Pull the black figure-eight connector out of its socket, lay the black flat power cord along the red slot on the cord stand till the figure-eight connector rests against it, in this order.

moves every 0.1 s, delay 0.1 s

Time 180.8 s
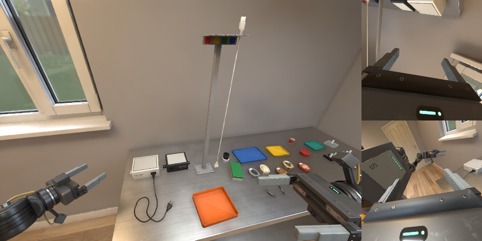C530 R548573291400507500502522597110e639612248 L415611343546518587411509545110e371626228

hold
L502502500497499497500
L505504501494498492500
L510508503488496485500
L514511505481493478500
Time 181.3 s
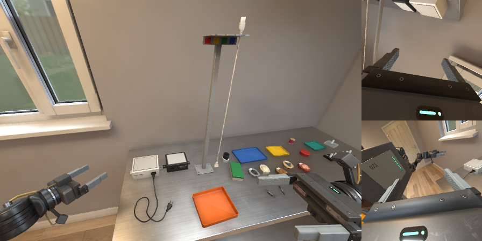C530 R548573291400507500502522597110e639612248 L416612344545519587411518542110e371626229

L517514506476491472500
L519516507474488468500
L520518508473486467500
L520518508472485467500
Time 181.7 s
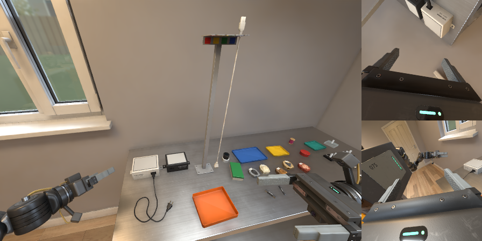C530 R548573291400507500502522597110e639612248 L422617346544528585420556522110e368625235

L520517508472484467500
L519516507473483468500
L520516507473481469500
L519516508473480469500
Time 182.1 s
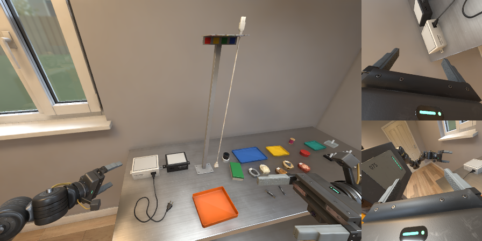C530 R548573291400507500502522597110e639612248 L431625349541542581458587476110e366622247

L519516509474478469500
L519516509474477470500
L520515509475476470500
L519515509475475471460e511494544
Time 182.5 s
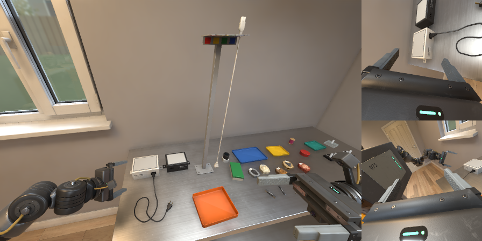C530 R548573291400507500502522597110e639612248 L438631353537554576507580440110e365619263

L519516509475474472460
L518514509476472473460
L518514510476471473463
L519514510476470473500e514482544
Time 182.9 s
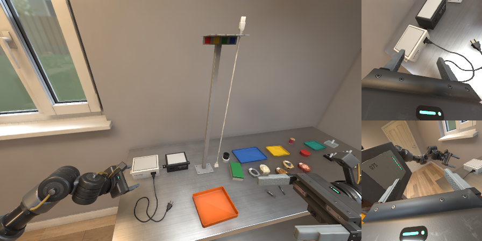C530 R548573291400507500502522597110e639612248 L446637357533564569557545431076e370617280

L519514510477469475500e509471546
L517513510478468477500e509466545
L518513510478466477500e514469544
L518513510478466477500e517470540
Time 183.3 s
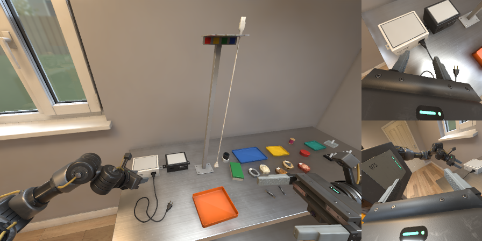C530 R548573291400507500502522597110e639612248 L453643361528573562590502456060e376608297

L517513510480466479500e520476535
L515511510482468482500e521481530
L513509508486474486500e519486523
L509506505490481490500e513488516
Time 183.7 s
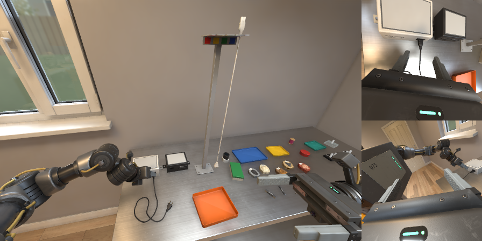C530 R548573291400507500502522597110e639612248 L459647365524580554596473497060e383599311

L505503502494489494500e507492509
L502501501497495497500e502495504
hold
hold
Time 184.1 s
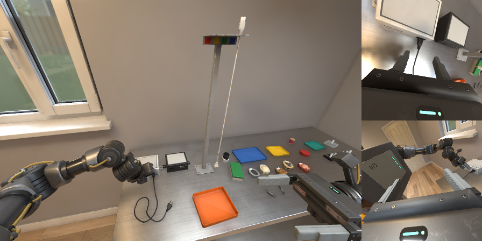C530 R548573291400507500502522597110e639612248 L461649366523583551592464518060e386595316

hold
L500505504499501500472
L499510509497501499500
L499516514495502499500
L498518517494503499475
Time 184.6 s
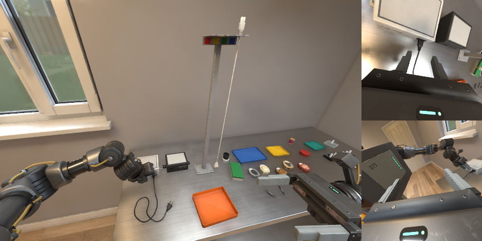C530 R548573291400507500502522597110e639612248 L461651369524584548592464518043e387596315

L499518516494503499500
L500515513496502499500
L501512509497501499500
L502511507
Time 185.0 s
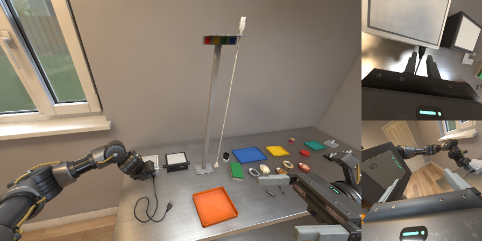C530 R548573291400507500502522597110e639612248 L461658375526587541592464518026e389598316

L502511506
L503511506
L502510506
L503509505
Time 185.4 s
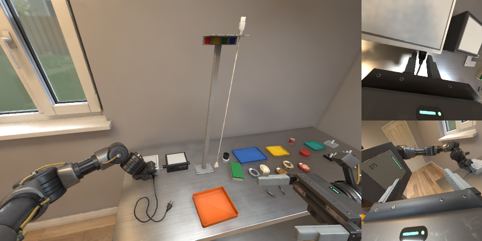C530 R548573291400507500502522597110e639612248 L462663377527588540592464518026e391600316

hold
L501502501
hold
L500500500500500500474
hold
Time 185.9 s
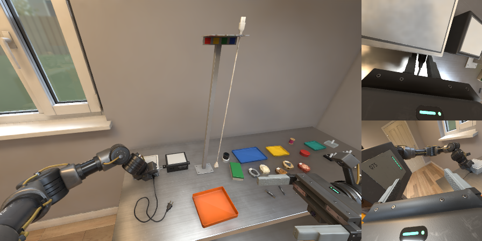C530 R548573291400507500502522597110e639612248 L462664378527588540592464518026e392601316

hold
hold
hold
hold
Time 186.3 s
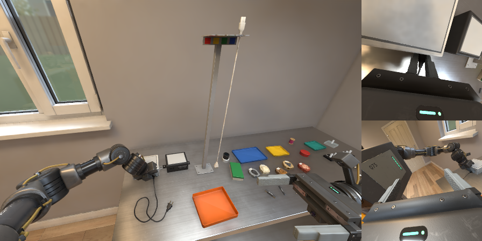C530 R548573291400507500502522597110e639612248 L462665378527588540592464518018e392601316

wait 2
L500499498
L500499497
L501499495
L501499492
L502499489
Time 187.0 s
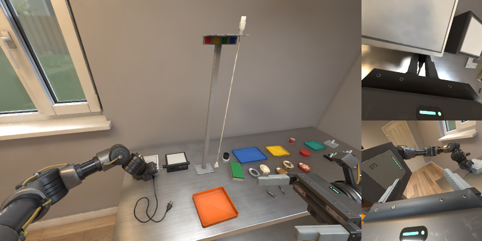C530 R548573291400507500502522597110e639612248 L462664378526588541592464518018e392601316

L503499486
L503499483
L504498481
L503498483
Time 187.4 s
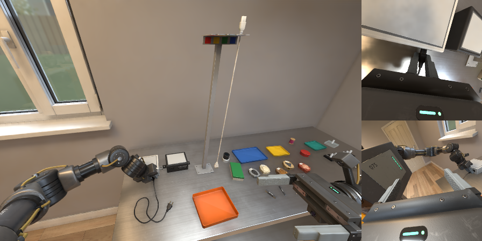C530 R548573291400507500502522597110e639612248 L463664374526588541592464518018e391601315

L502499489
L501500494
hold
hold
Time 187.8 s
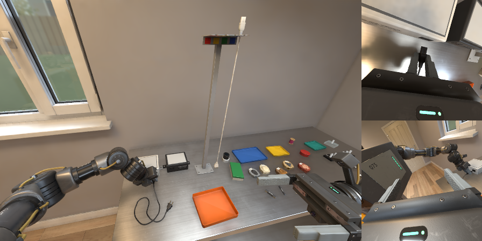C530 R548573291400507500502522597110e639612248 L464664370527588540592464518018e390602314

hold
L500500500
L501496499500501500500
L502489498500504501500
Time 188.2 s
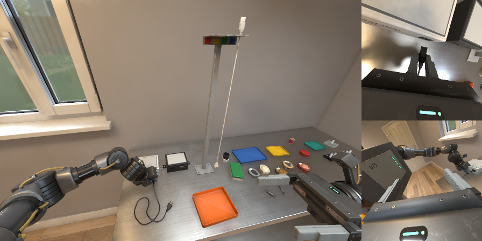C530 R548573291400507500502522597110e639612248 L464664370527588540592464518018e390602314

L505474496501508501500
L508458494502511502500
L511446492503514502500e499463517
L512441491504515502500e496449519
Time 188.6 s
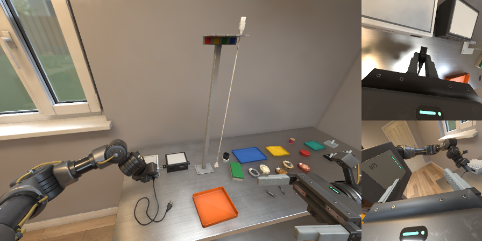C530 R548573291400507500502522597110e639612248 L466655369529587539593465509018e390597317

L512439490505515501500e493441516
L511439489507515500500e491447509
L511438489508516499500e490452504
L512437489510516497500e488457499
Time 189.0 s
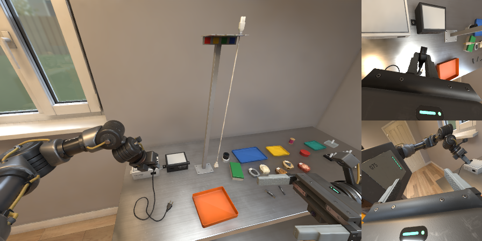C530 R548573291400507500501522597110e639612248 L471628365537584540593467484018e388577322

L512436490511515496500e486462496
L512435489512514494500
L511437489513513493500
L511437489514512493500
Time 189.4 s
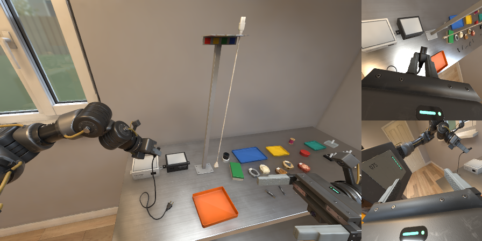C530 R548573291400507500501522597110e639612248 L475606361548577543587466464018e383562321

L511436489514511493500
L511436489514510492500
L510437489514509492500
L510436489514508492500
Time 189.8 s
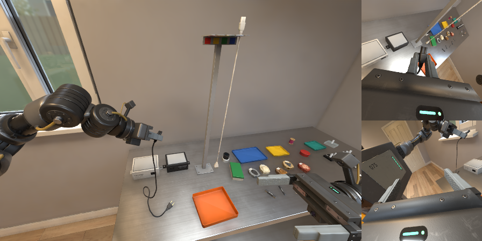C530 R548573291400507500502522597110e639612248 L479578356563561549575468443018e379555318

L509436489515507493500e497479494
L509437489515505493500e496478494
L509436488515504493500
L509436488515504493500
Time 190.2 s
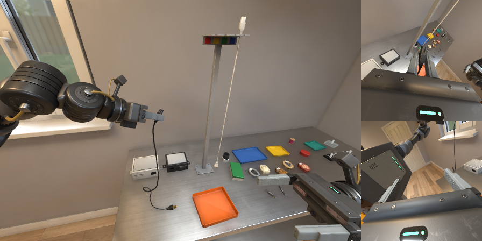C530 R548573291400507500502522597110e639612248 L483556352571546553568473432018e377547316

L509436488515504493500
L508436489515503493500
L510437489515502493500
L512438490515502493500
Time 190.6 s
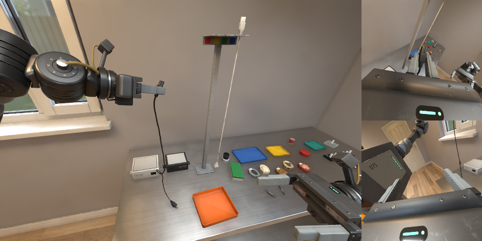C530 R548573291400507500502522597110e639612248 L486528347578526557562483423018e378538315

L517439493515501492500
L521441498515500492500
L525447502514500492500
L528454505513499491500
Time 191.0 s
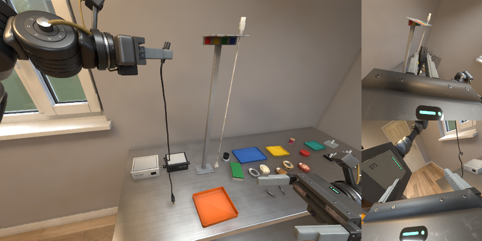C530 R548573291400507500502522597110e639612248 L493505345580506559560493420018e385530317

L528460507512499491500
L528467508511498491500
L526474510510498491500
L526481511508499492500
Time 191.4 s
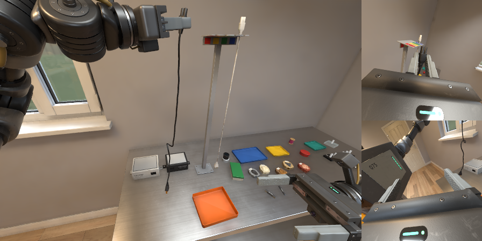C530 R548573291400507500502522597110e639612248 L504489348579488560560499420018e397527323

L525488513506499493500
L524494514505499495500
L524498515504498496500
L524500515
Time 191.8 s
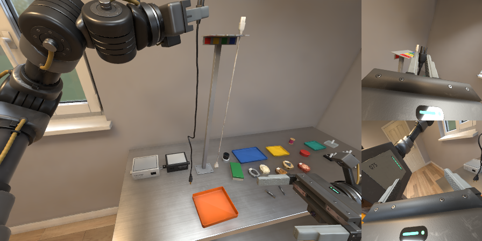C530 R548573291400507500502522597110e639612248 L513485352577477560561500421018e407531329

L525500514501499498500
L524501514
L521500512e518501504
L516500510500499500500e512499502
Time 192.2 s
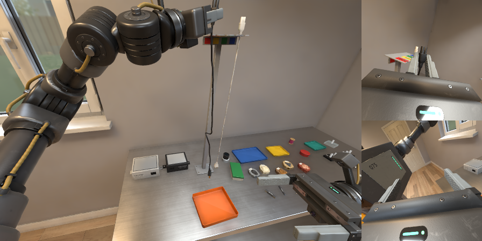C530 R548573291400507500502522597110e639612248 L524485359575474560563500422018e417535333

L510500506e510501502
Le506503502
L501500500
L500499500
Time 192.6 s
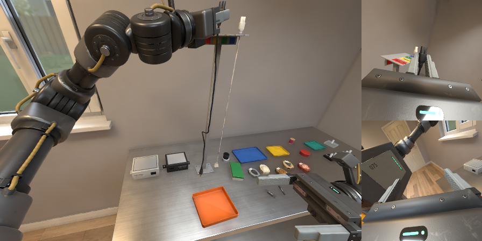C530 R548573291400507500502522597110e639612248 L528485361575474561563500423018e421535334

hold
hold
hold
hold
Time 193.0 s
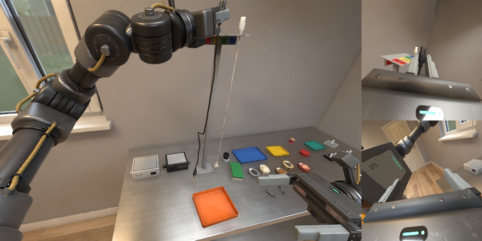C530 R548573291400507500502522597110e639612248 L528485361575474561563500422018e422535334

hold
hold
hold
hold
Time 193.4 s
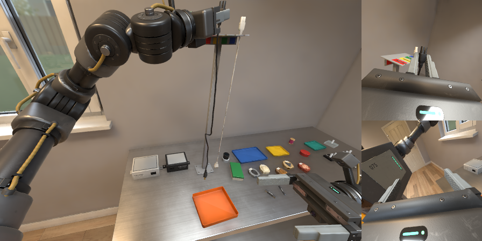C530 R548573291400507500502522597110e639612248 L528485361575474561563500422018e422535334

hold
hold
hold
hold
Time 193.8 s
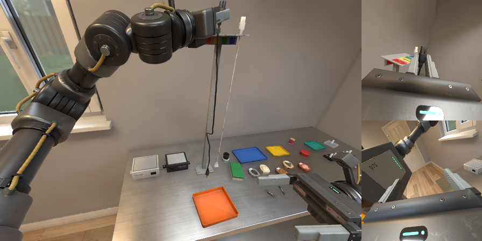C530 R548573291400507500502522597110e639612248 L528485361575474561563500422018e422535334

hold
hold
hold
hold
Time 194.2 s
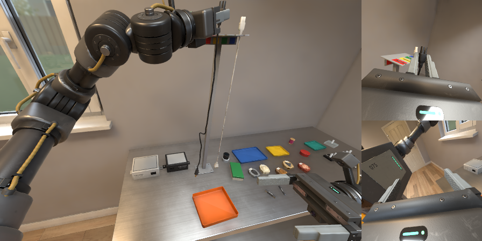C530 R548573291400507500502522597110e639612248 L528485361575474561563500422018e422535334

hold
L502501506
L504502512500499500500
L505504518
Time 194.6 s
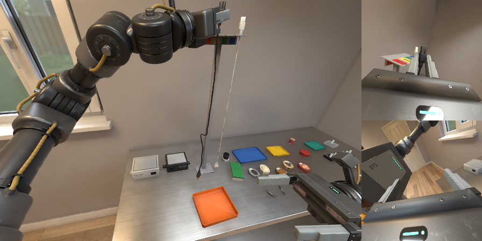C530 R548573291400507500502522597110e639612248 L528485363575474561563500423018e422535334

L506504520
L504503519500499499500
L503502517e502504501
L500502514
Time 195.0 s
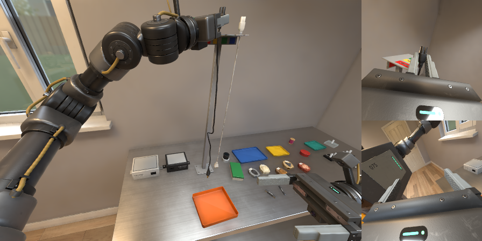C530 R548573291400507500502522597110e639612248 L530486369574474562564500423018e424538335

L498501513501499500500
L497501512
L497501513
L497501513
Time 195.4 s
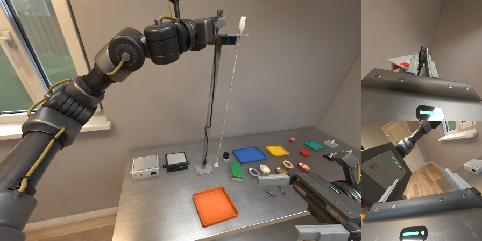C530 R548573291400507500502522597110e639612248 L530487375573474563565500424018e424540335

L497501513
L497501512
L497503509
L498505506
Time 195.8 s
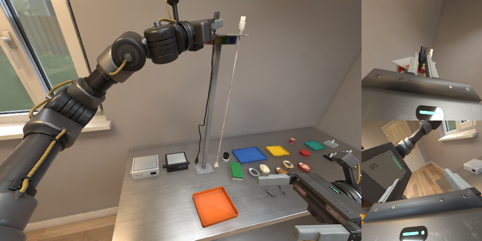C530 R548573291400507500502522597110e639612248 L529487380573474563565500424018e424541335

L499506502
L499504500
hold
hold
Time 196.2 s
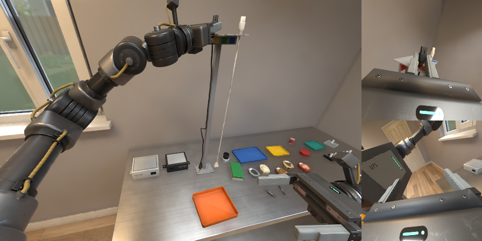C530 R548573291400507500502522597110e639612248 L528489381573473563565500424018e423543336

hold
hold
hold
hold
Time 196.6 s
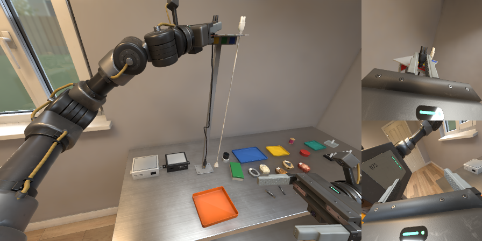C530 R548573291400507500502522597110e639612248 L528489381573473563565500424018e423543336

hold
hold
hold
L499501500499500501512
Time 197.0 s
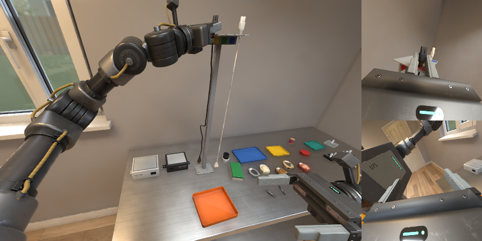C530 R548573291400507500502522597110e639612248 L528489381573473563565500424018e423543336

hold
hold
hold
L500499499
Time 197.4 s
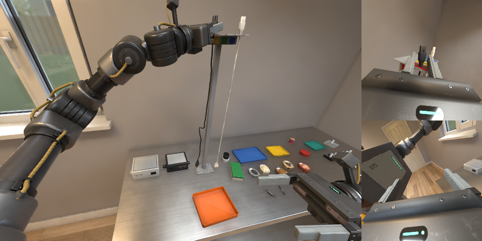C530 R548573291400507500502522597110e639612248 L528489381573474563565500424030e423542336

L496499495
L490499491
L482498486
L477498482500500499540
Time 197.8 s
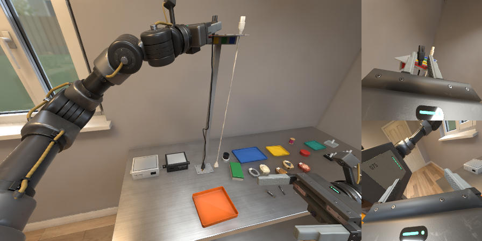C530 R548573291400507500502522597110e639612248 L526489379573475563565500424030e421542335

L475498479e475497494
L474500477e472495492
L472499476
L470501474
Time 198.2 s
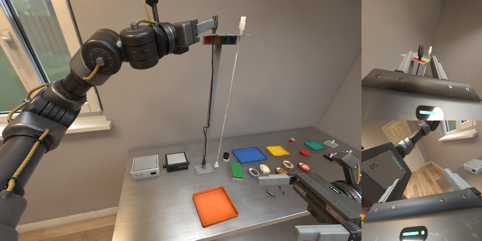C530 R548573291400507500502522597110e639612248 L516489371573474563565499424054e412542333

L474501478
L481501485
L490500492
hold
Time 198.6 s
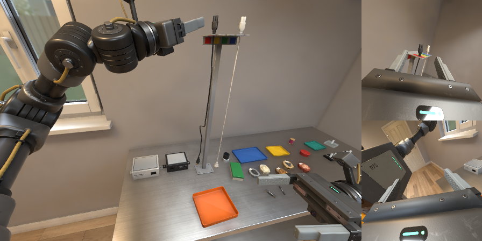C530 R548573291400507500502522597110e640612249 L507489363573474563565499424070e403541330

hold
hold
hold
hold
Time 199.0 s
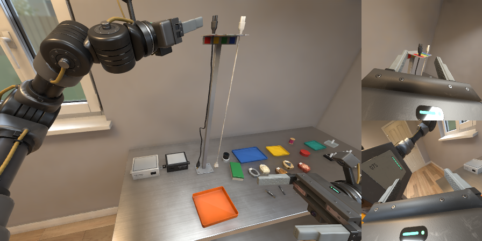C530 R548573291400507500502522597110e639612248 L506489362573474563565499424070e401540329

L500500500
hold
hold
hold
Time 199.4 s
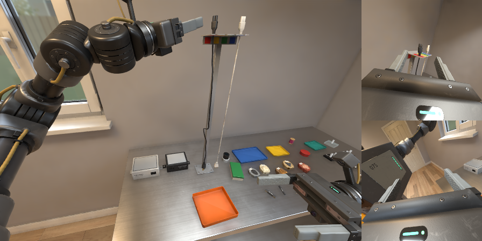C530 R548573291400507500502522597110e639612248 L506489363573474563565499424070e401540329

hold
hold
hold
hold
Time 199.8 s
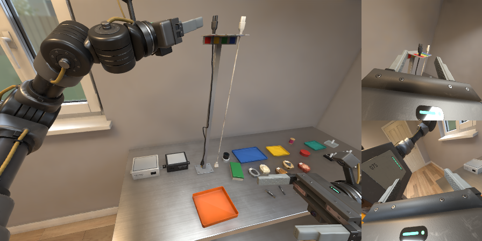C530 R548573291400507500502522597110e639612248 L506489363573474563565499424070e402540329

hold
hold
hold
hold
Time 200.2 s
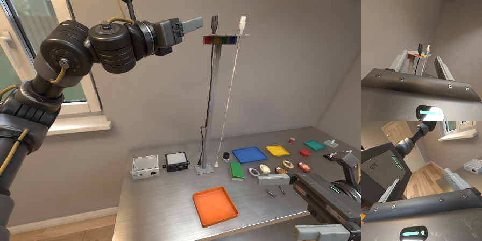C530 R548573291400507500502522597110e639612248 L506489363573474563565499424070e402540329

hold
hold
hold
hold
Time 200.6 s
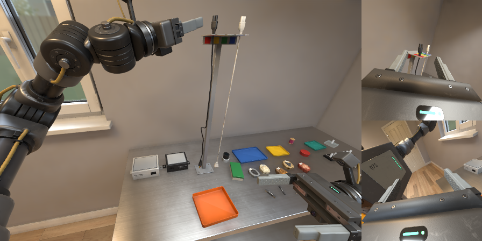C530 R548573291400507500502522597110e639612248 L506489363573474563565499424070e402540329

hold
hold
hold
hold
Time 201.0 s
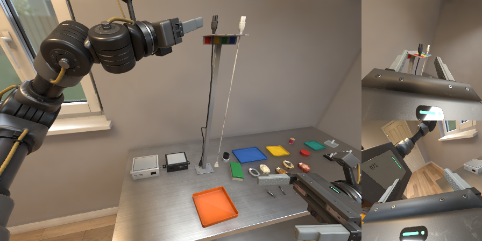C530 R548573291400507500502522597110e639612248 L506489363573474563565499424070e402540329

hold
hold
hold
hold
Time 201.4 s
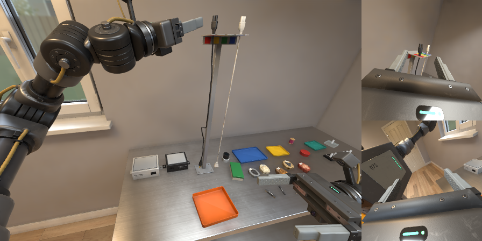C530 R548573291400507500502522597110e639612248 L506489363573474563565499424070e402540329

hold
hold
hold
hold
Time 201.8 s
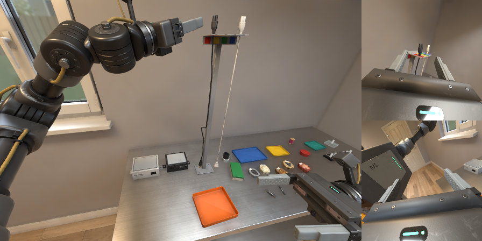C530 R548573291400507500502522597110e639612248 L506489363573474563565499424070e402540329

hold
hold
hold
hold
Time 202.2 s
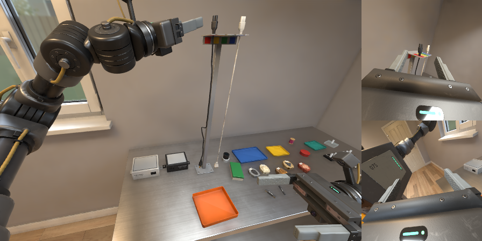C530 R548573291400507500502522597110e639612248 L506489363573474563565499424070e402540329

done
